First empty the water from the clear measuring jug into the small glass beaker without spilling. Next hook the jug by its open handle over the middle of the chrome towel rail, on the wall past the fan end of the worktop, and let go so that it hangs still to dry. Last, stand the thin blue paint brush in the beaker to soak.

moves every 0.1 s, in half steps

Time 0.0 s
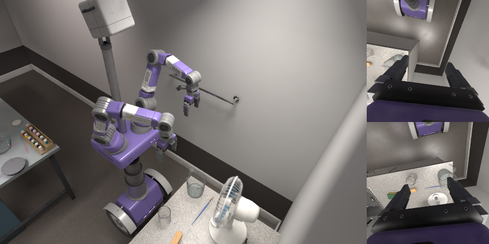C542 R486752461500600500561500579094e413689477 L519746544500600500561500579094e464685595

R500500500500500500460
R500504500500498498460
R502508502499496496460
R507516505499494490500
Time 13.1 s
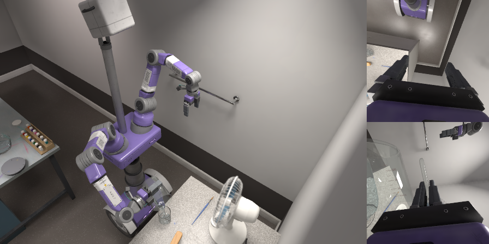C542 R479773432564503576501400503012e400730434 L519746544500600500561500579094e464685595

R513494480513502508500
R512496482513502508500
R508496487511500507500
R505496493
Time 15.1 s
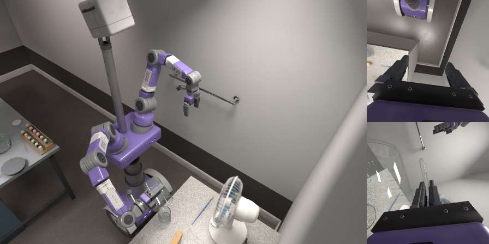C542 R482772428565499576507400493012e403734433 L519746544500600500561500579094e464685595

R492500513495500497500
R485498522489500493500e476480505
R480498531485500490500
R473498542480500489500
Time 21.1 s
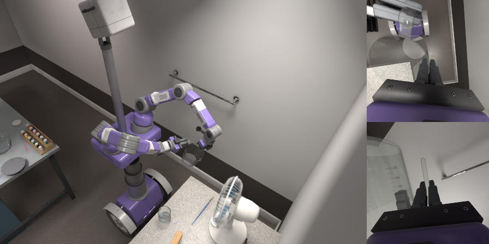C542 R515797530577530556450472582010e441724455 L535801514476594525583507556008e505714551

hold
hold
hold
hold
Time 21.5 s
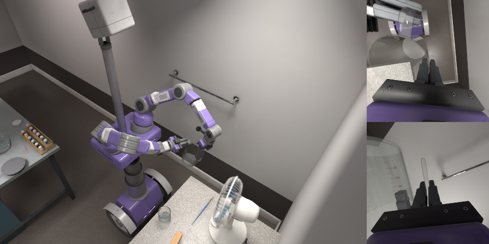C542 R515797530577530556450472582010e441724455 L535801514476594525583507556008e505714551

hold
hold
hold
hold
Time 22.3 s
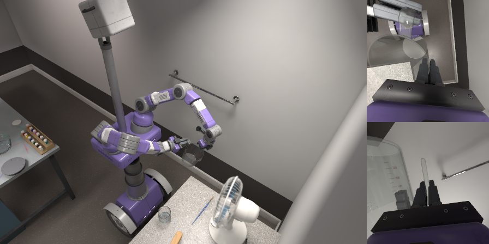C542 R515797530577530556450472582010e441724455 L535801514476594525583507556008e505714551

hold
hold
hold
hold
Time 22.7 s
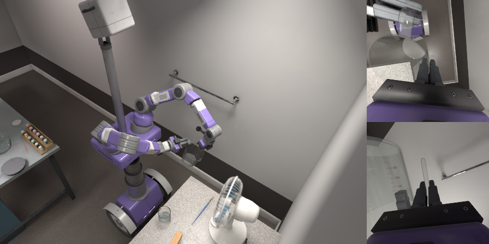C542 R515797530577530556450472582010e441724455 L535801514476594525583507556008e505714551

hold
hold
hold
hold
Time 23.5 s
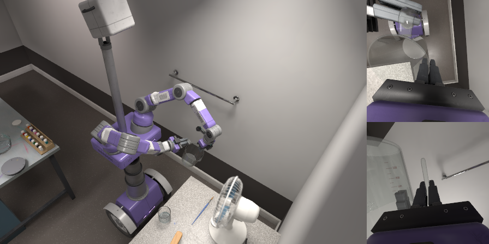C542 R515797530577530556450472582010e441724455 L535801514476594525583507556008e505714551

hold
hold
hold
hold
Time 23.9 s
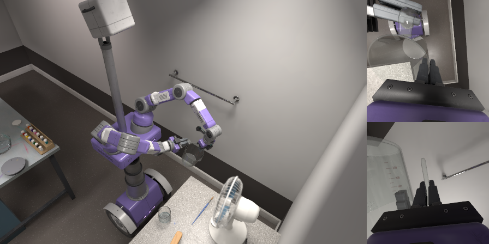C542 R515797530577530556450472582010e441724455 L535801514476594525583507556008e505714551

hold
R500500500498500500520
hold
hold
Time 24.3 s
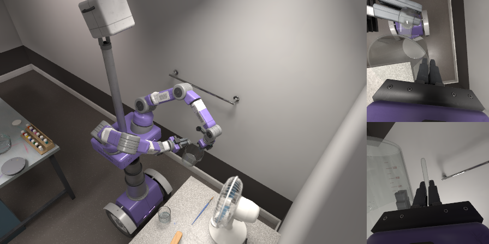C542 R515797530577530556451472582010e441724456 L535801514476594525583507556008e505714551

hold
hold
hold
R498500498
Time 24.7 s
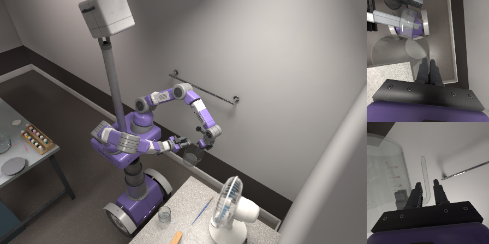C542 R515797530577530556450473582030e441724456 L536801514476594525583506556008e505714551

R495498497
R489496491 L502498502
R482492486 L507496505
R475490481 L514496510
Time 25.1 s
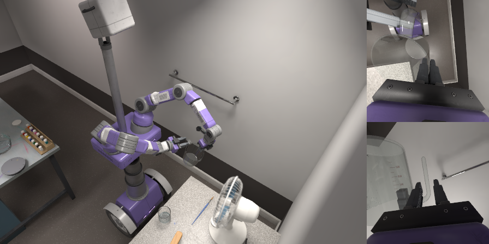C542 R513797528577530556450473583030e438723455 L536801515476594525583506556008e505714551

R473490479 L525494517
R473490479 L534490524
R477492483 L537484535502504500500
R484494484 L537480547502510502500
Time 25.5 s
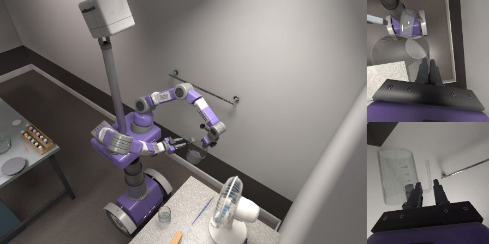C542 R507794524577530556451473583030e432720452 L543799520477594526583506555008e507715553

R495496480498500500500 L530474560502514502500
R506500471496500503503 L522470572504518499500
R516504455493500505500 L507466580506524499500
R524504438491500505500 L494464586506530501500
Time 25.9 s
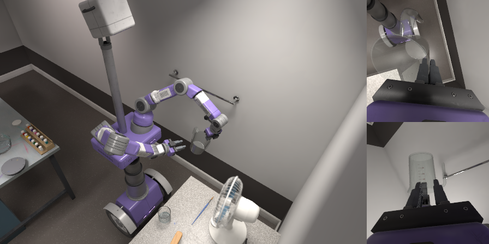C542 R507794519577533556451474583030e428719449 L547794533480593530589505545008e505710561

R530506421489500508500 L482460591506534501500
R532508411487500510503 L476460592506534501500
R531508415487500510500 L475462582508532501500
R530508421489502508500e474526473 L480468571506528501500
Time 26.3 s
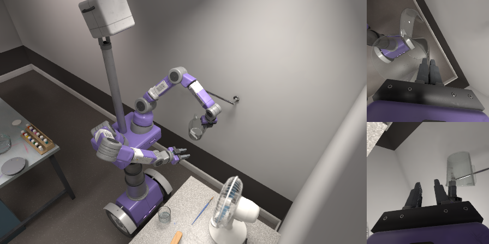C542 R514796500574543552452479585033e420723442 L543785554490591539598503519008e496699573

R532508421489502506500e501494504 L481468569506528501500
R535508414487502508500e523460535 L479464580506530501500
R536508410485502510500e537454547 L476462588508534501500
R533512405486500512500e542470543 L472460593508536501500
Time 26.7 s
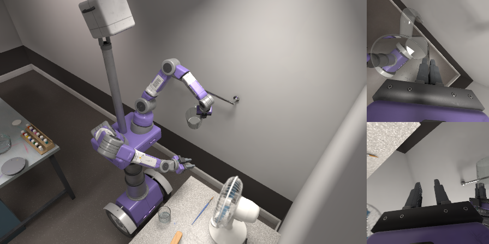C542 R522798481572552546455485588033e423718447 L539778571500589545600502496008e485691584

R535518402486500512500 L472458593508536501500
R535530402485502510500 L474458592508536501500
R536538406487502510500 L474458592508536501500
R534546411487502510500 L476460588508536501500
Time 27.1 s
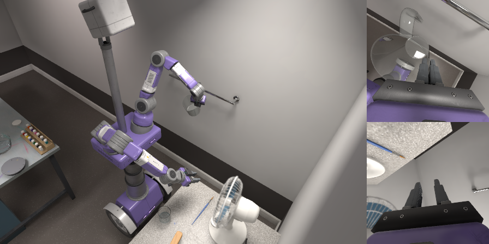C542 R529803460567562541456490589033e434720452 L533769591513587548595503469008e467686597

R532550413485502508500 L477462584506532499500
R532554411485502508500 L480466573506528499500
R531556415487502508500 L482472561506524501500
R530554425489502508500 L486478544506520501500
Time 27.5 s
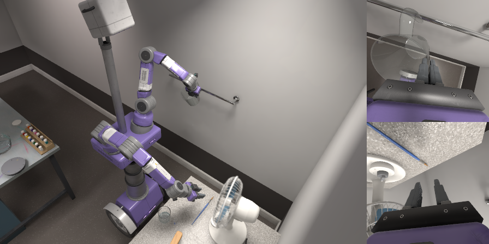C542 R536815442563570534457496590033e444733454 L528762607524585548586505449008e449685605

R526554440491502505500 L490484532504514501500
R521552459493502505500 L495490519502508500500
R515550476494502503500 L497494510
R509548495
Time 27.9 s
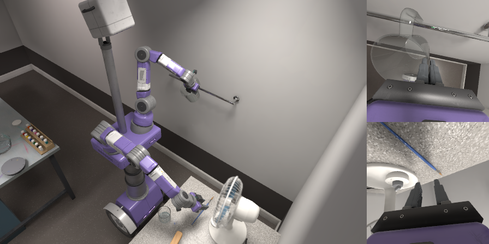C542 R541826432560574529457499590033e451749455 L527759612528584547582505443008e444685607

R505544503 L500498502
R503538510e501526496
R504530512 L500500500502500500500
R501520508
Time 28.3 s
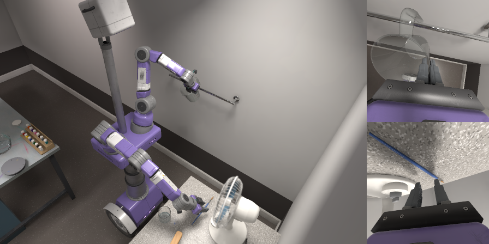C542 R541834434561574529458500591033e451755454 L527759612528584547582505443008e444685607

R501514506
hold
hold
hold
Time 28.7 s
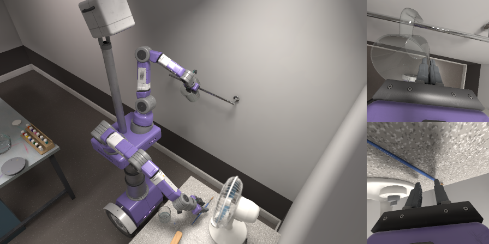C542 R542836435561574529458500591033e452756454 L527759612528584547582505443008e444685607

hold
hold
hold
hold
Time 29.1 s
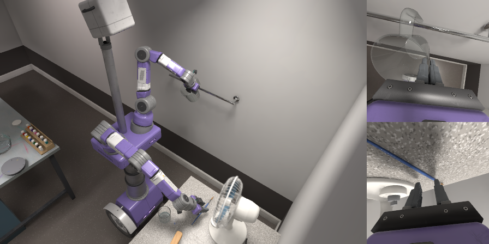C542 R542836435561574529458500591033e452756454 L527759612528584547582505443008e444685607

hold
hold
hold
hold
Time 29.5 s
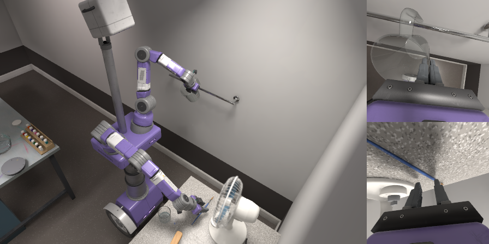C542 R541836435561574529458500591033e452756454 L527759612528584547582505443008e444685607

hold
hold
hold
hold
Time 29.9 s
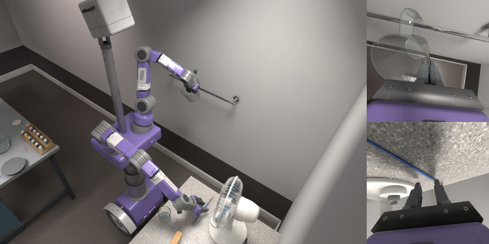C542 R542836435561574529458500591033e452756454 L527759612528584547582505443008e444685607

hold
hold
hold
hold
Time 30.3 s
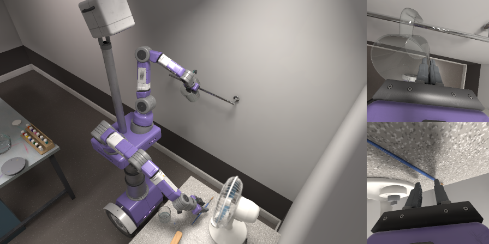C542 R541836435561574529458500591033e452756454 L527759612528584547582505443008e444685607

hold
hold
hold
hold
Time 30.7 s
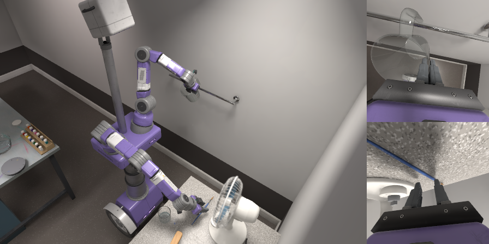C542 R541836435561574529458500591033e452756454 L527759612528584547582505443008e444685607

hold
hold
hold
hold
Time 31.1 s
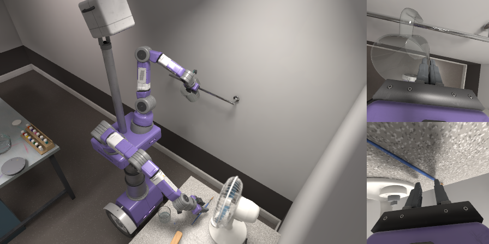C542 R541836435561574529458500591033e452756454 L527759612528584547582505443008e444685607

hold
hold
hold
hold
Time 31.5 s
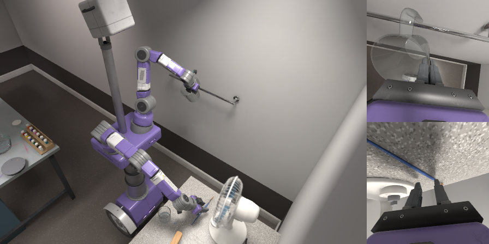C542 R541836435561574529458500591033e452756454 L527759612528584547582505443008e444685607

hold
hold
hold
hold
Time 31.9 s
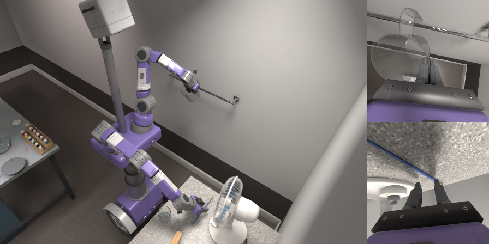C542 R541836435561574529458500591033e452756454 L527759612528584547582505443008e444685607

hold
hold
hold
hold
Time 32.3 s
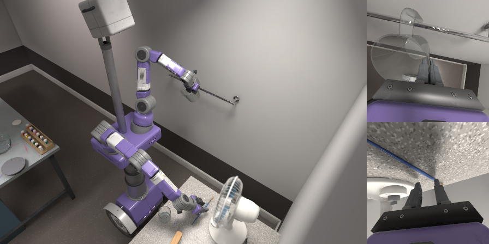C542 R541836435561574529458500591033e452756454 L527759612528584547582505443008e444685607

hold
hold
hold
hold
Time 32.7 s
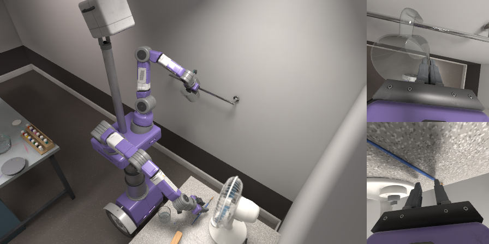C542 R542836435561574529458500591033e452756454 L527759612528584547582505443008e444685607

hold
R500504500
R498508500500502500500
R498512500
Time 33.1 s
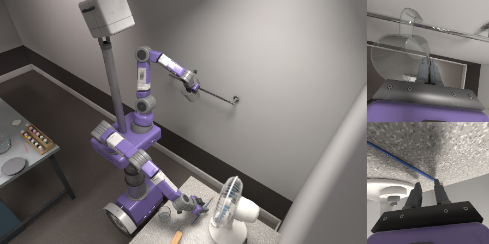C542 R541836435561574529458500591033e452756454 L527759612528584547582505443008e444685607

R500510502
R500512502
R500512500
R498512500
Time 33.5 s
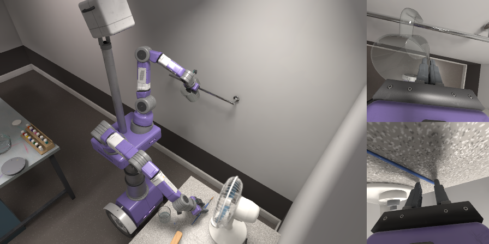C542 R541839435561574528458500591033e452758454 L527759612528584547582505443008e444685607

R500508500
R500506500
R500506500
R500506500
